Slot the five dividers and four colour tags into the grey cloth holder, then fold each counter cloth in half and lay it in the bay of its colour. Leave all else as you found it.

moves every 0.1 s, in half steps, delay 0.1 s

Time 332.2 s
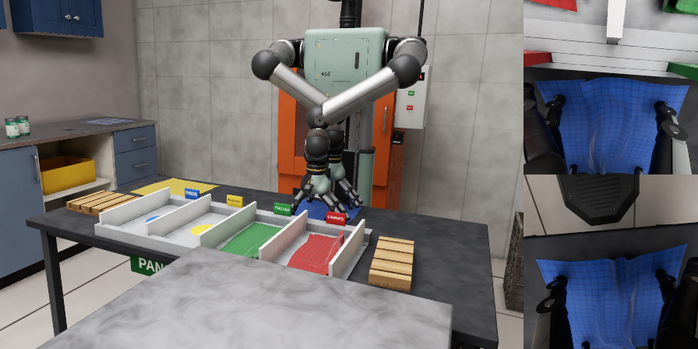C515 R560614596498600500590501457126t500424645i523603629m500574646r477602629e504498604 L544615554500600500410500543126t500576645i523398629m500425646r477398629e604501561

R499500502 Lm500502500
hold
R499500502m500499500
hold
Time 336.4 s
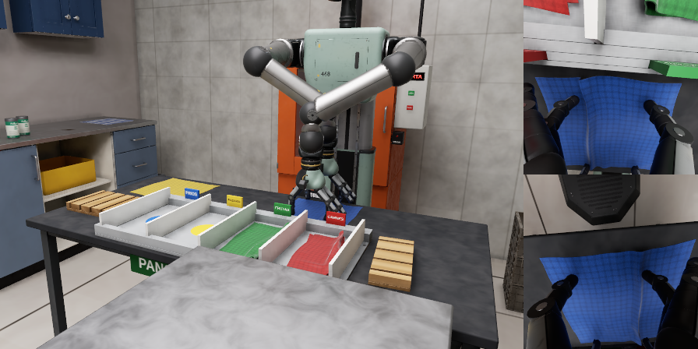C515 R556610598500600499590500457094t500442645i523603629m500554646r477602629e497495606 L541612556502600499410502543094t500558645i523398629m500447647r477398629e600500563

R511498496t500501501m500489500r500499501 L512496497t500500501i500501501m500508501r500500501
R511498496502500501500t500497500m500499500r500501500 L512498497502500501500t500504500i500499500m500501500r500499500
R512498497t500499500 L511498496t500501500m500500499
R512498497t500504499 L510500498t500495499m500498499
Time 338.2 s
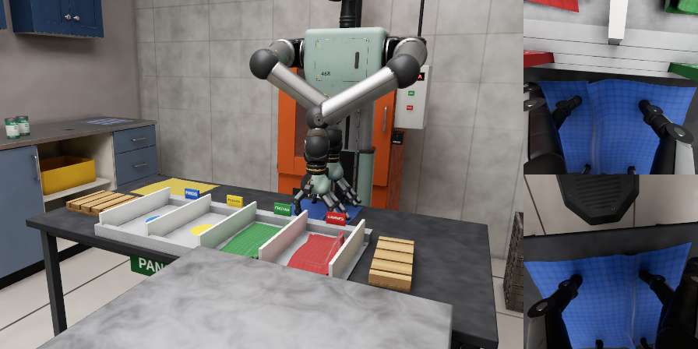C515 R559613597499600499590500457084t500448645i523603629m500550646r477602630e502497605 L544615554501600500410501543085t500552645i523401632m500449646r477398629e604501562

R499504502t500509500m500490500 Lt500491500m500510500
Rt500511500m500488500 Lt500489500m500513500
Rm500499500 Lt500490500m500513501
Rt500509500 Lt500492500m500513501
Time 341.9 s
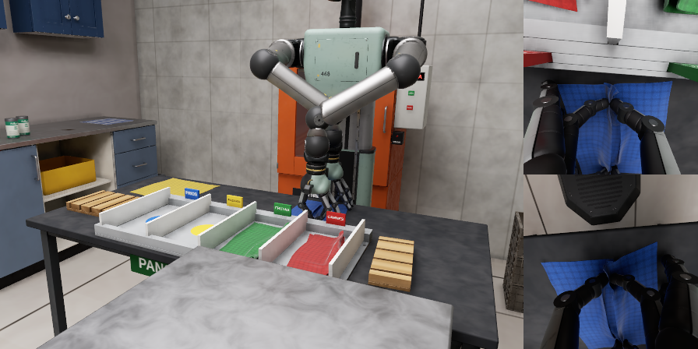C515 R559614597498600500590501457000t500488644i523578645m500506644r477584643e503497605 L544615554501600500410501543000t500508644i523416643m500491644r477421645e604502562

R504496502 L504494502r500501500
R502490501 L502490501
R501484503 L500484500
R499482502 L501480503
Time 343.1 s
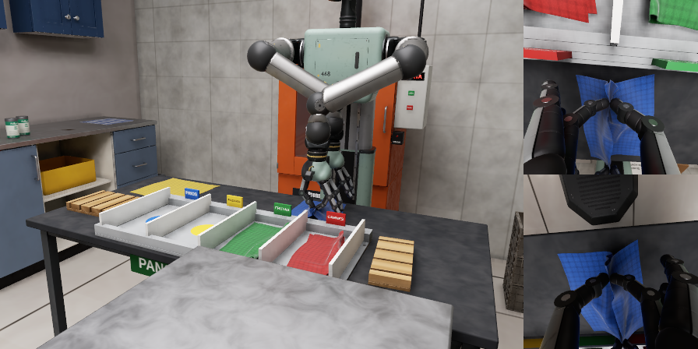C515 R559603597499600500590501457000t500489644i523578645m500506644r477584643e501490605 L544605554501600500410501543000t500508644i523416643m500490644r477423645e607495560

hold
R499500502
hold
hold
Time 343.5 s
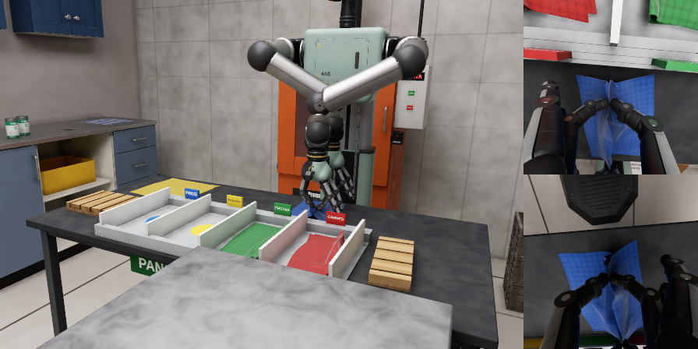C515 R559603597499600500590501457000t500489644i523578645m500506644r477584643e501490605 L544605554501600500410501543000t500508644i523416643m500490644r477423645e606495560

hold
hold
hold
hold
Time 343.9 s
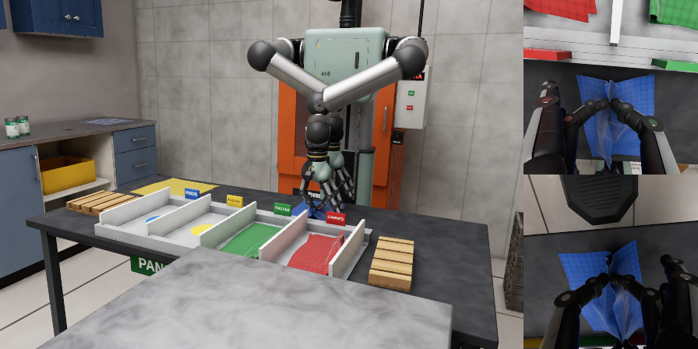C515 R559603597499600500590501457000t500489644i523578645m500506644r477584643e501490605 L544605554501600500410501543000t500508644i523416643m500490644r477423645e606495560

hold
hold
hold
hold
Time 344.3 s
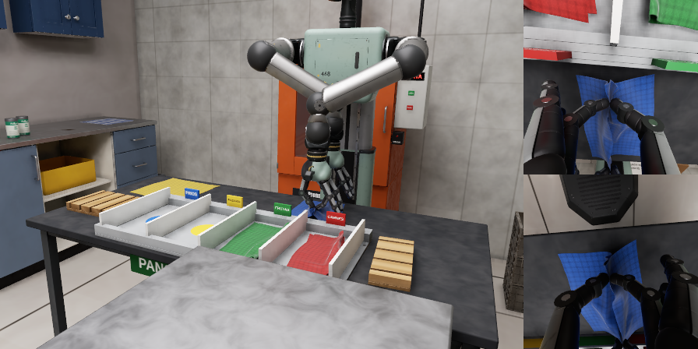C515 R559603597499600500590501457000t500489644i523578645m500506644r477584643e501490605 L544605554501600500410501543000t500508644i523416643m500490644r477423645e606495560

hold
hold
hold
hold
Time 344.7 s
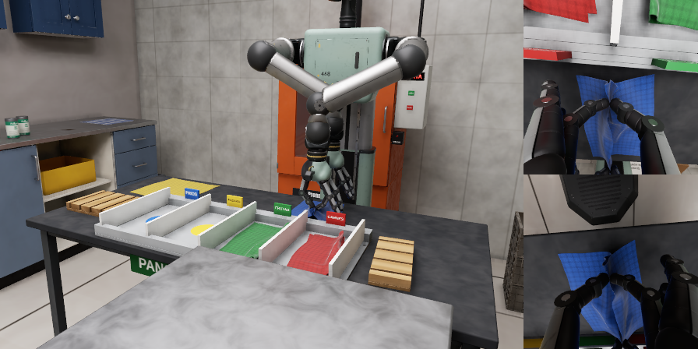C515 R559603597499600500590501457000t500489644i523578645m500506644r477584643e501490605 L544605554501600500410501543000t500508644i523416643m500490644r477423645e606495560

hold
hold
hold
hold
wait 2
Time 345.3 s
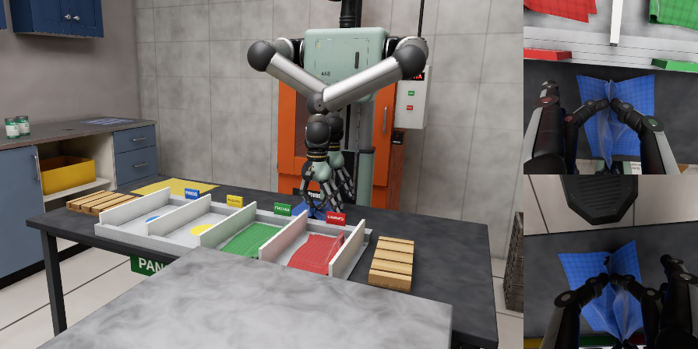C515 R559603597499600500590501457000t500489644i523578645m500506644r477584643e501490605 L544605554501600500410501543000t500508644i523416643m500490644r477423645e606495560

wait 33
R501490503 L502492501
R499482502 L502482501
R500470500e493476501 L500468500
R501460498e493470501 L500458500
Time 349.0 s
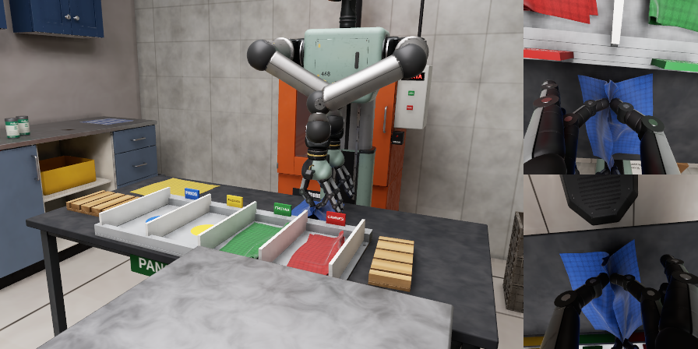C515 R559602597498600500590501457000t500489644i523578645m500506644r477584643e500489605 L544603554501600500410501543000t500508644i523416643m500490644r477423645e607494559

R499452497e492466503 L500452500
R498450499e489462504 L501448498
R499448497 L500446500
R500450500 L502448501
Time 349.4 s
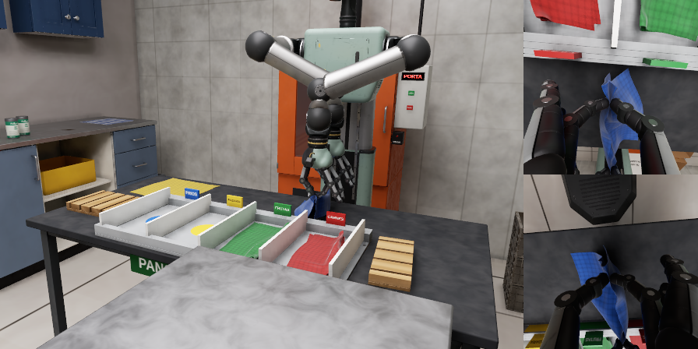C515 R559592596499600499590501457000t500489644i523578645m500506644r477584643e499482605 L544593553500600500410500543000t500508644i523416643m500490644r477423645e609488558

R500448500 L501446498
R498448499 L501448498e499458502
R501448498501500498500 L498448499e496450505
R498448499 L500448500e497454505
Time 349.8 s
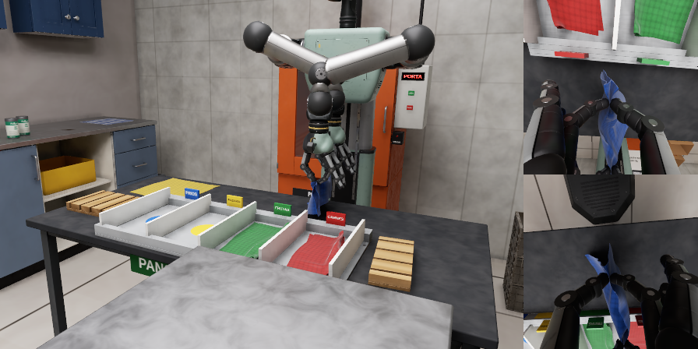C515 R559580595499600499590501457000t500489644i523578645m500506644r477584643e496472607 L544581552500600500410500543000t500508644i523416643m500490644r477423645e610477558

R498448499 L502448501e503466504
R501450498 L501448498e503472504
R498450495 L501448494e497464507
R495450491500498500500 L501450489501498498500e495456511
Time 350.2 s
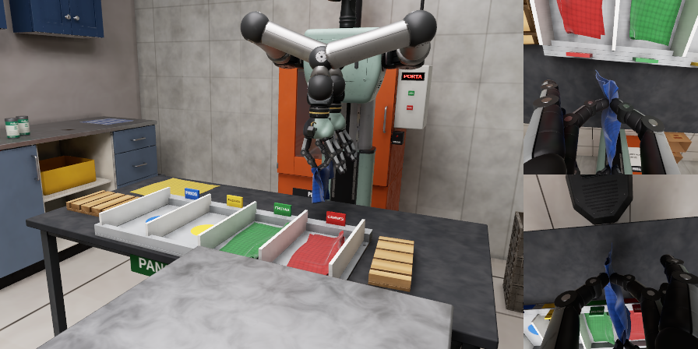C515 R558570595499600500590501457000t500489644i523578645m500506644r477584643e495467609 L544571552500600500410500543000t500508644i523416643m500490644r477423645e611471559

R494452484500496500500 L498452481500496500500e493464510
R490458475500494500500 L495458473500494500500
R487468467500492500500 L495468464500492500500
R485476462500490500500 L496476458500490500500
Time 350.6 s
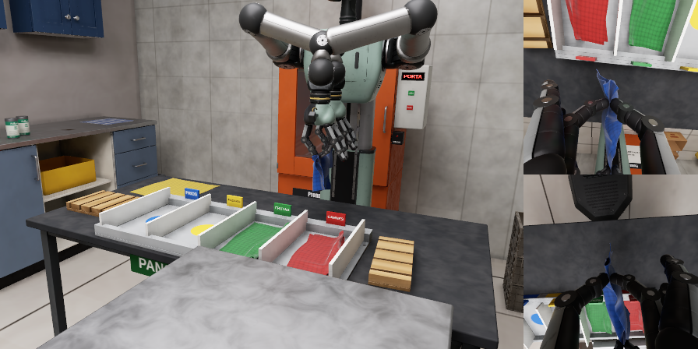C515 R557560591499600500591501459000t500489644i523578645m500506644r477584643e493460611 L543561547500600500409500540000t500508644i523416643m500490644r477423645e611463561

R485484457500488500500 L496484454500490500500
R484490455499488502500 L495490451500488500500
R482494454499488502500e510492498 L494494453498488499500
R483494456500488500500e509492500 L496494454498488499500
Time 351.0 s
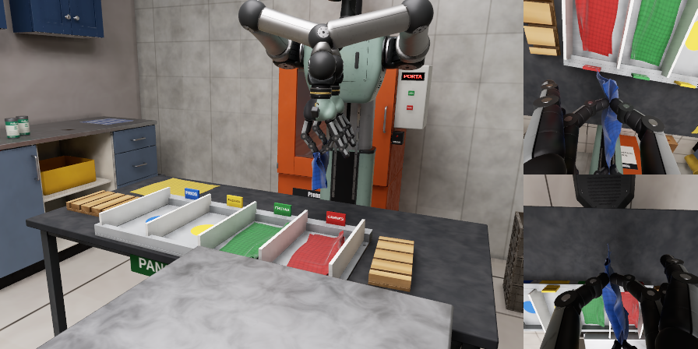C515 R554556581499600500594501467000t500489644i523578645m500506644r477584643e493458612 L542557537501600501406500533000t500508644i523416643m500490644r477423645e608463562

R483494461500488500500 L495494455499490502500
R484496464500490500500 L495494460499490502500
R489496472498494499500 L496496471498492499500
R494498484497496501500 L499498484498494499500
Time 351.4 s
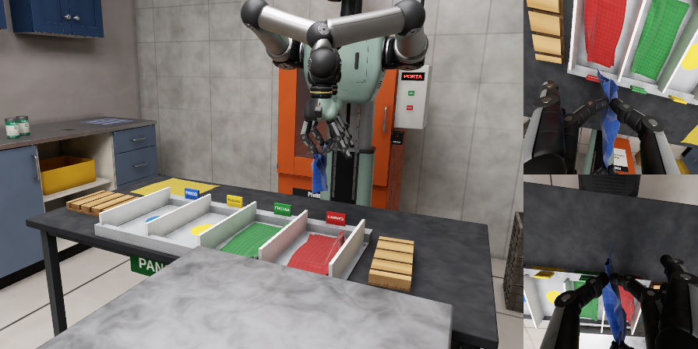C515 R550555572499600500597501475000t500489644i523578645m500506644r477584643e495457612 L541556526500600500403500525000t500508644i523416643m500490644r477423645e603465563

R496498494 L500498496
R500498500500498500500
hold
L501498503
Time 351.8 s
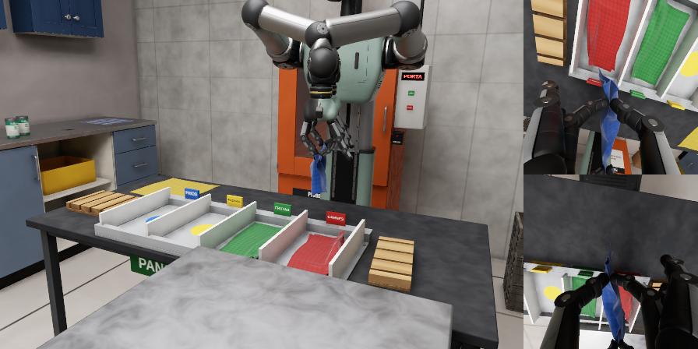C515 R549555569499600500597501477000t500489644i523578645m500506644r477584643e496457611 L541556524501600500403501522000t500508644i523416643m500490644r477423645e601465564

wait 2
L501498503
hold
Li500496498r500501500
Lr500510504
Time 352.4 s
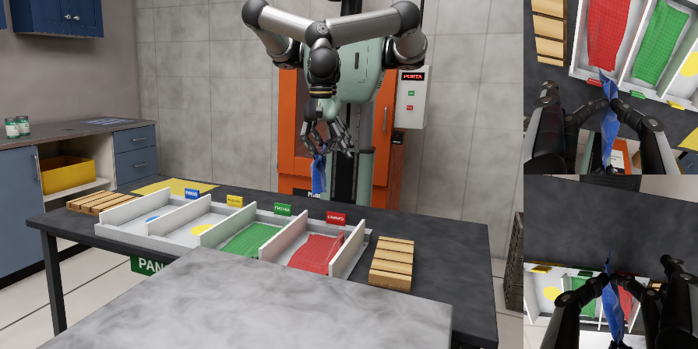C515 R549555569499600500597501477000t500489644i523578645m500506644r477584643e496457611 L541556524501600500403501522000t500508644i523416643m500490644r477423645e601465564

Li500505503
Li500510505r500510503
Lr500510503
Li500510505r500510503
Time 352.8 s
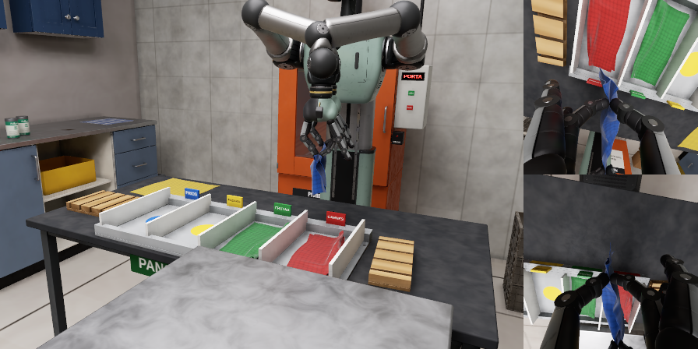C515 R549555569499600500597501477000t500489644i523578645m500506644r477584643e496457611 L541556524501600500403501522000t500508644i523422647m500490644r477434649e601465564

Li500510504r500510502
Li500510504r500510502
Li500510503r500510502
Li500510503r500510501
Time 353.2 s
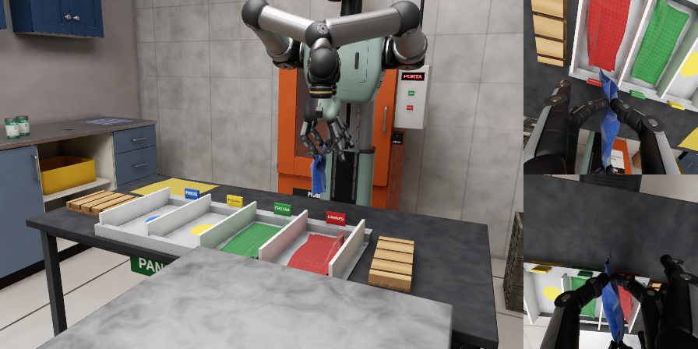C515 R549555569499600500597501477000t500489644i523578645m500506644r477584643e496457611 L541556524501600500403501522000t500508644i523435652m500490644r477446652e601465564

Li500508502r500510501
Li500507501r500510501
Lr500510500
Li500505501r500510500
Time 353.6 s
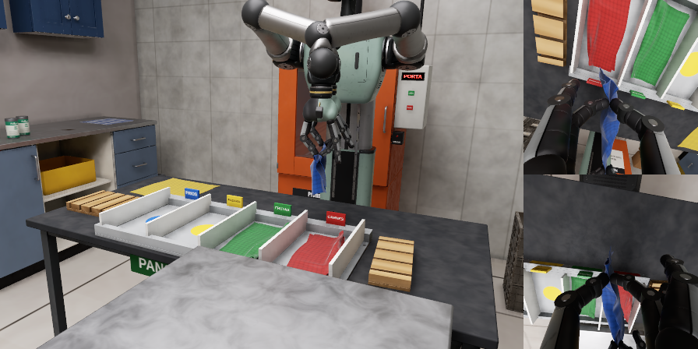C515 R549555569499600500597501477000t500489644i523578645m500506644r477584643e496457611 L541556524501600500403501522000t500508644i523446655m500490644r477458653e601465564

Li500506501r500510500
Lr500509499
Ri500499500r500504498 Li500503500
Ri500493503 Li500502500r500504499
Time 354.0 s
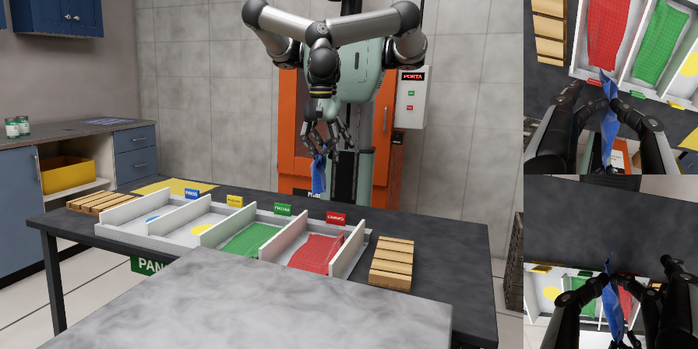C515 R549555569499600500597501477000t500489644i523578645m500506644r477584643e496457611 L541556524501600500403501522000t500508644i523452656m500490644r477469653e601465564

Ri500490504r500498501 Li500502500r500504499
Ri500490504r500490505 Li500503500
Ri500490503 Lr500503499
Ri500490503r500490505 Li500503500r500503499
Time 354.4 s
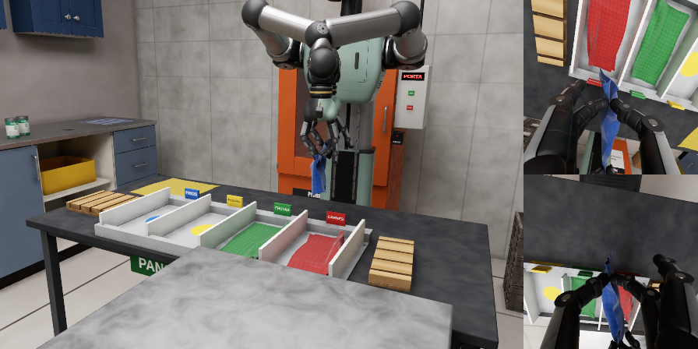C515 R549555569499600500597501477000t500489644i523568649m500506644r477580645e496457611 L541556524501600500403501522000t500508644i523455655m500490644r477473651e601465564

Ri500490503r500490504
Ri500490502r500490504 Li500503500r500502499
Ri500490502r500490504 Lr500502499
Ri500490502r500490503 Lr500502499
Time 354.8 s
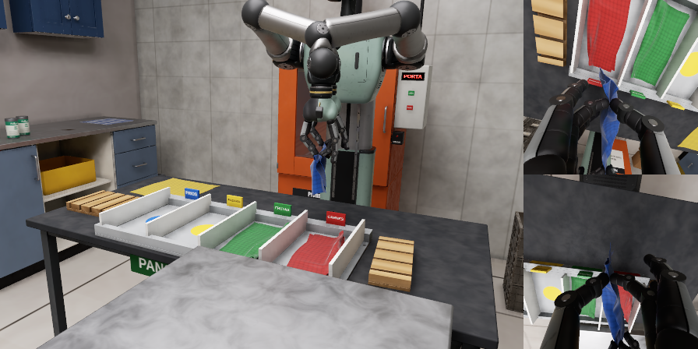C515 R549555569499600500597501477000t500489644i523554652m500506644r477567651e496457611 L541556524501600500403501522000t500508644i523458655m500490644r477477650e601465564

Ri500490501r500490503 Li500502500r500502499
Ri500489501r500490503 Lr500502499
Ri500489501r500489502 Lr500502498
Ri500490500r500490502 Li500501499r500502498
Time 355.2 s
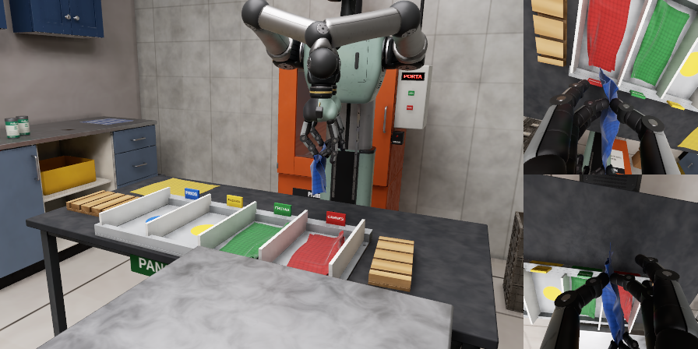C515 R549555569499600500597501477000t500489644i523543654m500506644r477557654e496457611 L541556524501600500403501522000t500508644i523459655m500490644r477479649e601465564

Ri500491500 Lr500502498
Rr500494501 Li500502499r500502499
Ri500495499r500496500 Li500504499
Li500504499 B503496498
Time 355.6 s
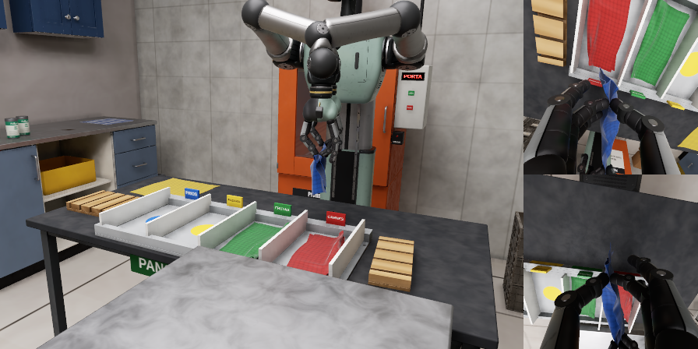C515 R549555569499600500597501477000t500489644i523534654m500506644r477547656e496457611 L541556524501600500403501522000t500508644i523462654m500490644r477481647e601465564

Ri500497499r500498500 Li500504499 B509489495
Ri500497499r500497500 Li500504499 B516481492
Ri500497499 Li500505499 B523473488
Ri500497499 B528465484
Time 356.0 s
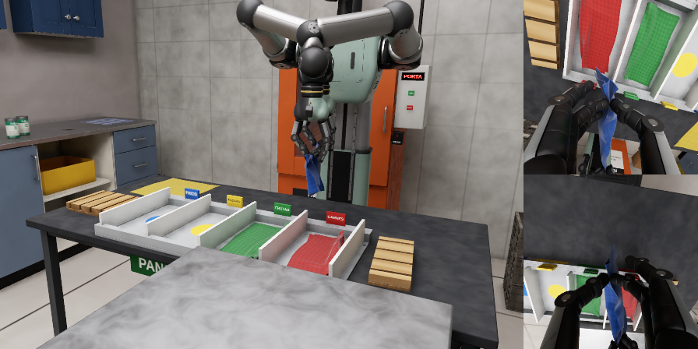C515 R541555568499600500597501476000t500489644i523529652m500506644r477544655e489457611 L532556523500600500403500524000t500508644i523467653m500490644r477482647e594465562

Ri500497499r500498500 Li500504499 B534458481
Ri500497499r500498500 Li500504499 B537455480
Ri500497499 L500496504500500500500 B539452478
Ri500497499r500498500 Li500503499 B541449477
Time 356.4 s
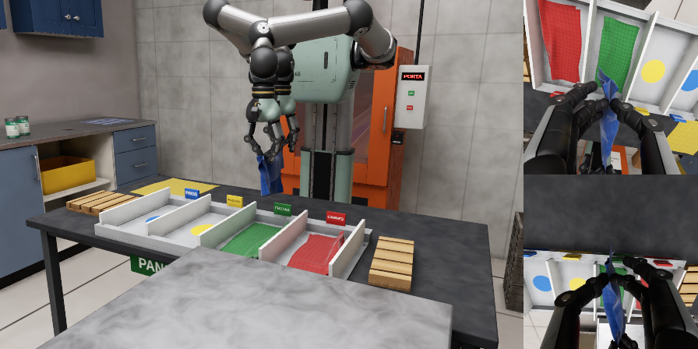C515 R510555564499600500595501470000t500489644i523526651m500506644r477542655e464457611 L498557519501600500405501530000t500508644i523472652m500490644r477482647e565466556

Ri500497499 Li500503499 B541448477
Ri500498499 B540450478
Ri500498499r500498499 Li500503499 B538453478
Ri500498499 Li500502499 B536456480
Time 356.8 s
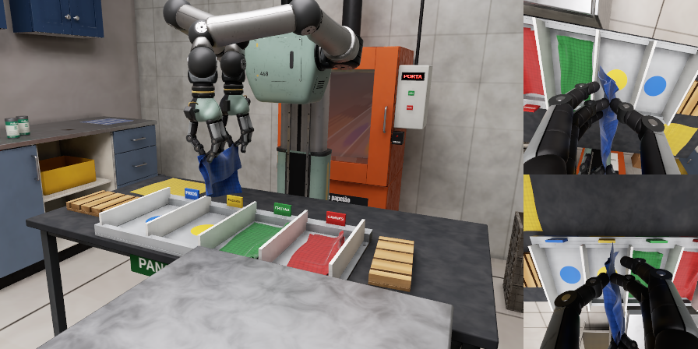C515 R474555562499600500593501463000t500489644i523523650m500506644r477540655e432457612 L459557519501600500407501536000t500508644i523475651m500490644r477482647e530465550

Ri500498498r500498499 Li500502499 B532461483
Rr500497499 Li500502499 B527467485
Ri500498498r500496499 Li500502499 B521474488
Ri500498499r500496499 Li500502499 B515482492
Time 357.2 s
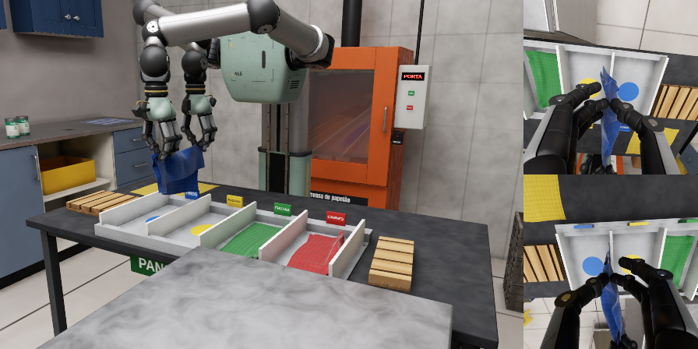C515 R448555563499600500591501459000t500489644i523520648m500506644r477536654e407457615 L431556520501600500409501541000t500508644i523478650m500490644r477482647e501465548

Ri500498499r500496499 Li500502498 B508491496
Rr500496499
Rr500496499 Li500502498
Rr500496499 Li500502499
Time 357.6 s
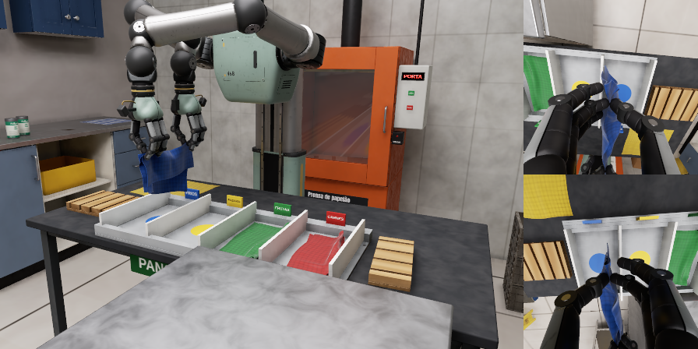C515 R443555563499600500591501458000t500489644i523518647m500506644r477531653e399457616 L425556520501600500409501542000t500508644i523480648m500490644r477482647e493465547

Rr500496499
Rr500496499
Rr500497499
Rr500497499
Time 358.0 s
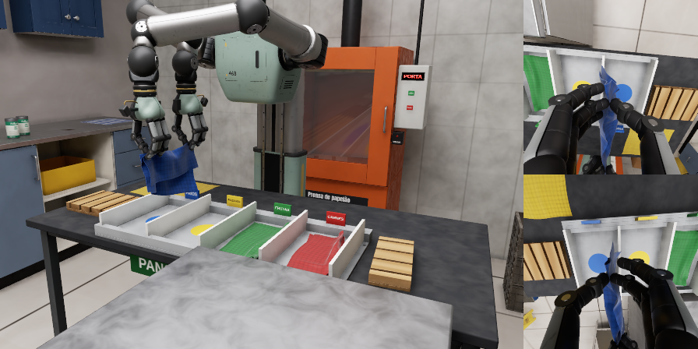C515 R443555563499600500591501458000t500489644i523518647m500506644r477527651e400457615 L426556520501600500409501542000t500508644i523482647m500490644r477482647e493465547

hold
Rr500498499
Rr500498499
Rr500498499
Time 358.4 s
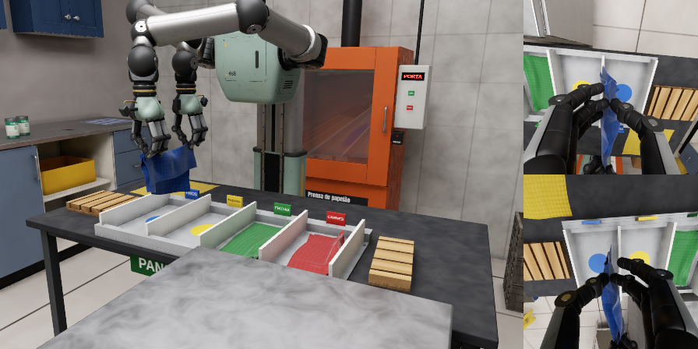C515 R443555563499600500591501458000t500489644i523518647m500506644r477524650e399457615 L426556520501600500409501542000t500508644i523482647m500490644r477482647e493465547

Rr500498499
Rr500498498
Rr500498498
Rr500498498
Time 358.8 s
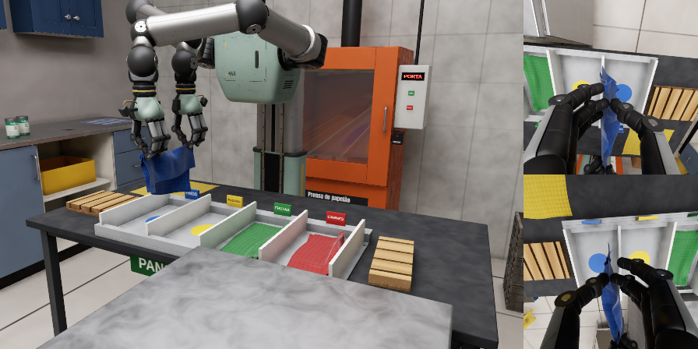C515 R443555563499600500591501458000t500489644i523518647m500506644r477521649e400457615 L426556520501600500409501542000t500508644i523482647m500490644r477482647e493465547

Rr500497498
Rr500498499
hold
hold
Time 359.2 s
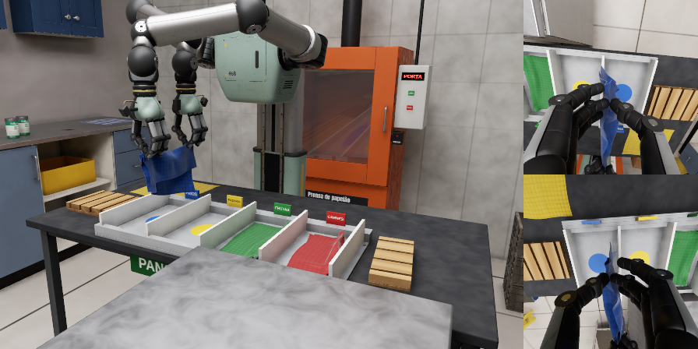C515 R443555563499600500591501458000t500489644i523518647m500506644r477518647e400457615 L426556520501600500409501542000t500508644i523482647m500490644r477482647e493465547

hold
hold
hold
hold
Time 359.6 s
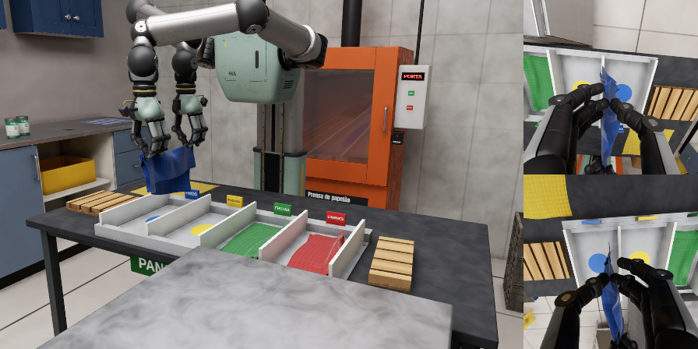C515 R443555563499600500591501458000t500489644i523518647m500506644r477518647e400457615 L426556520501600500409501542000t500508644i523482647m500490644r477482647e493465547

hold
hold
hold
hold
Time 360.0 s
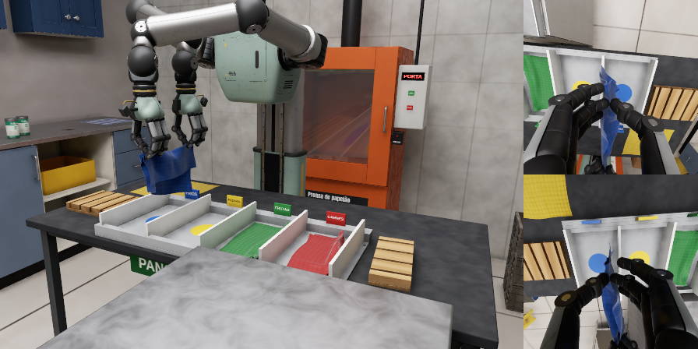C515 R443555563499600500591501458000t500489644i523518647m500506644r477518647e400457615 L426556520501600500409501542000t500508644i523482647m500490644r477482647e493465547

hold
hold
hold
hold
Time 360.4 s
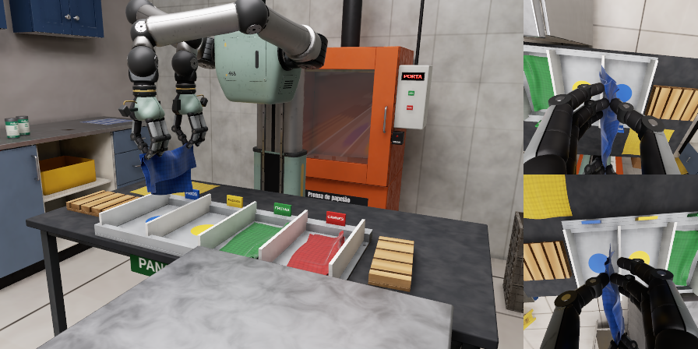C515 R443555563499600500591501458000t500489644i523518647m500506644r477518647e400457615 L426556520501600500409501542000t500508644i523482647m500490644r477482647e493465547

hold
hold
hold
hold
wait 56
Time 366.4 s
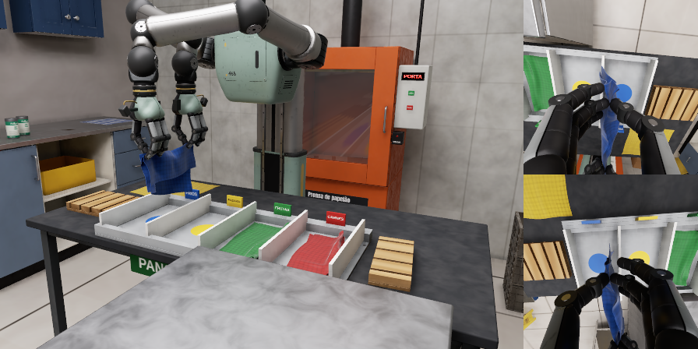C515 R443555563499600500591501458000t500489644i523518647m500506644r477518647e400457615 L426556520501600500409501542000t500508644i523482647m500490644r477482647e493465547

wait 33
Rt500513494
R501500503 L503500504
R504510511 L501510512
R509522518 L500522522501500503500
R509528522500502500500 L500530527
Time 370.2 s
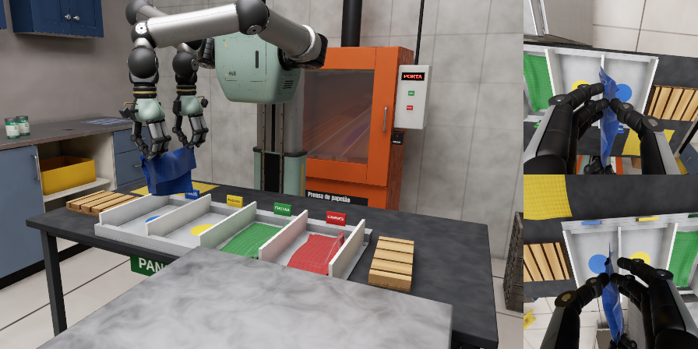C515 R444557564499600500591501458000t500490644i523518647m500506644r477518647e399457615 L425558522500600500409500542000t500508644i523482647m500490644r477482647e493466547

R509530522 L503530526501502503500
R509530522 L502530528503502504500
R508528520 L501528525
R508530515 L502530519501500503500
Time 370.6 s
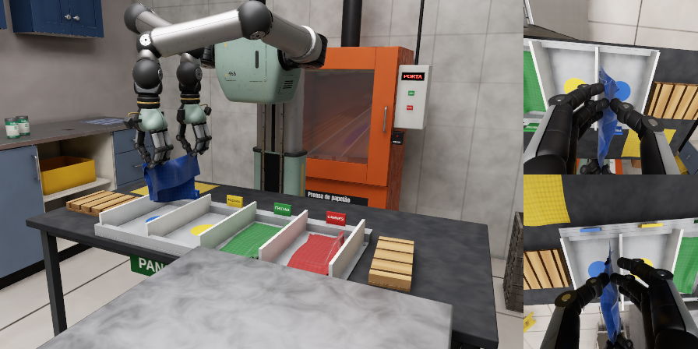C515 R445564568499600500590501457000t500490644i523518647m500506644r477518647e398461615 L425565527498600501410498543000t500508644i523482647m500490644r477482647e495469544

R508530511 L503528512
R507530508 L505528507501500503500
R506530505 L505528507
R506530505 L505528509
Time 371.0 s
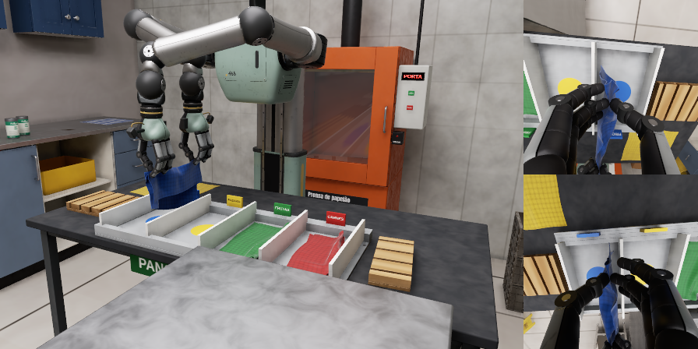C515 R447571570499600500590501457000t500490644i523518647m500506644r477518647e398466613 L426572529497600502410496543000t500508644i523482647m500490644r477482647e496473543

R505530507 L504528506
R498526508e499514497 L502526505501500503500
R489522508e495508502 L501520503
R485520508 L500518500
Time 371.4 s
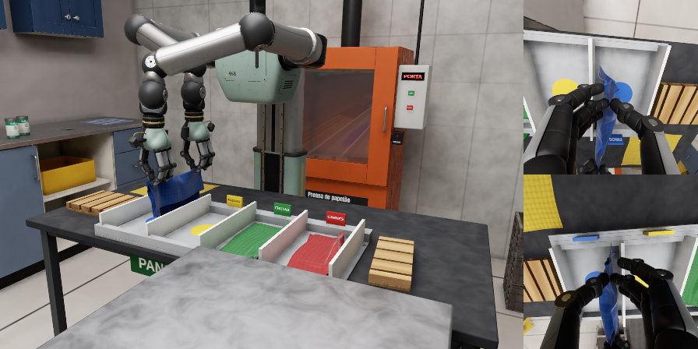C515 R447577571499600500590501457000t500490644i523518647m500506644r477518647e398470612 L426578530496600503410495543000t500508644i523482647m500490644r477482647e497477542

R485520508500502500500 L500518500
R482520505 L499518497
R479518501 L498518495
R477520502 L496518494501500503500
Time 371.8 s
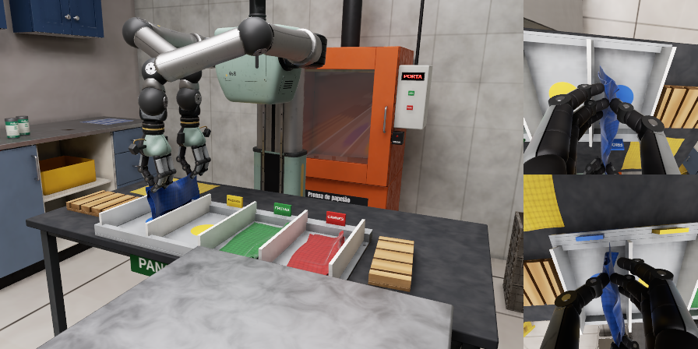C515 R443582572499600500590501456000t500490644i523518647m500506644r477518647e396472613 L426582529496600503410495543000t500508644i523482647m500490644r477482647e496480542

R477520502 L496518494
R480518499 L495518491
R484516497 L493518492
R485516495 L493518492
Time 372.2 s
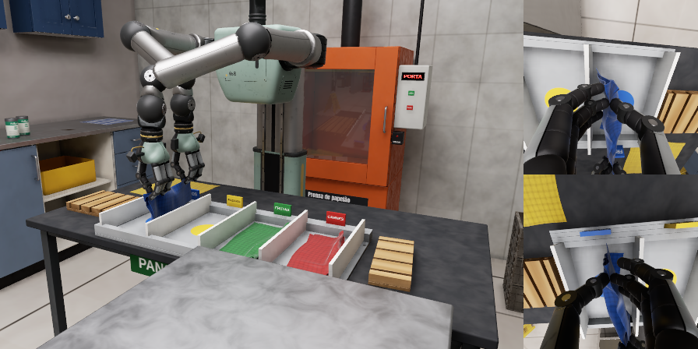C515 R438586571499600500590501456000t500490644i523518647m500506644r477518647e394475614 L424587527494600503410494543000t500508644i523482647m500490644r477482647e494483543

R485516495 L495518491
R490510497 L498510495
L500502500
R501498503 L501498503
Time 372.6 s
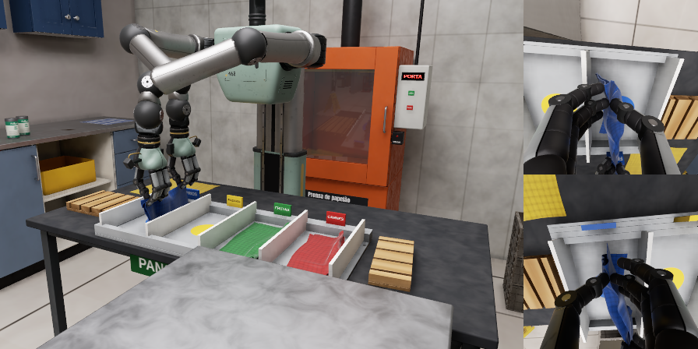C515 R435589570499600501590501456000t500490644i523518647m500506644r477518647e393477614 L423590525495600503410494543000t500508644i523482647m500490644r477482647e492486545

hold
hold
hold
hold
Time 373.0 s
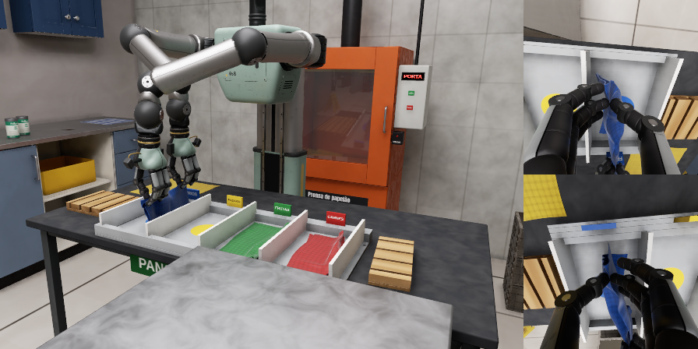C515 R435589570499600500590501456000t500490644i523518647m500506644r477518647e393477614 L423590525494600503410494543000t500508644i523482647m500490644r477482647e492486545

hold
hold
hold
hold
